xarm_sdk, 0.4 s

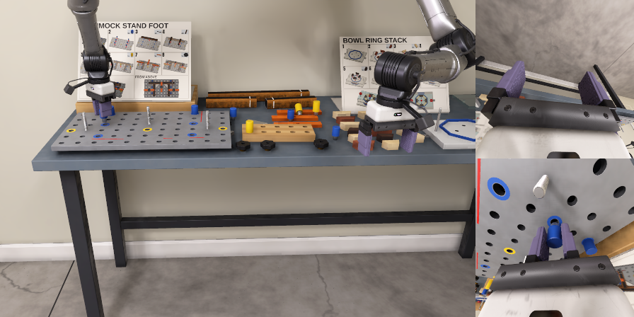R -201 -620 82, 0 -1 -100, -81 -59 0, 24. L 446 50 180, 0 0 -100, 0 -100 0, 94. Base. Camera 1278 -462 593, -88 18 -44, 20 98 0
right.set_servo_cartesian([-200.8, -619.6, 81.5, 179.9, -0.3, -53.8])
right.set_gripper_position(219)
left.set_servo_cartesian([446.0, 49.7, 179.6, -180.0, 0.0, 0.0])
left.set_gripper_position(850)
base.move(0.0, 0.0, 0.0)

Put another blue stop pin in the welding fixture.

right.set_servo_cartesian([-200.3, -618.4, 66.8, 180.1, 0.1, -53.8])
right.set_gripper_position(6)
left.set_servo_cartesian([445.9, 49.5, 179.6, -180.0, 0.0, 0.0])
base.move(0.1, 0.1, 0.0)
